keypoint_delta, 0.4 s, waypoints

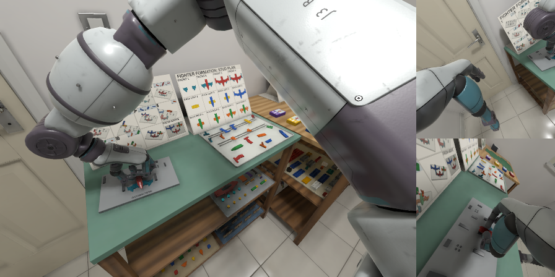R -235 419 350, -2 100 -1, 92 2 40, 0, tips 24 44 133, 27 75 135, 9 55 80. L -489 205 24, 0 100 0, 55 0 -83, 119, tips 22 14 152, 30 -130 154, 6 -130 154. Base. Head -34 36. Camera 448, 0 58 81, 100 0 0

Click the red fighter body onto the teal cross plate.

R498501502506500498498500494t501505498i501496498m500500500 L500500500 B500500500 E501500
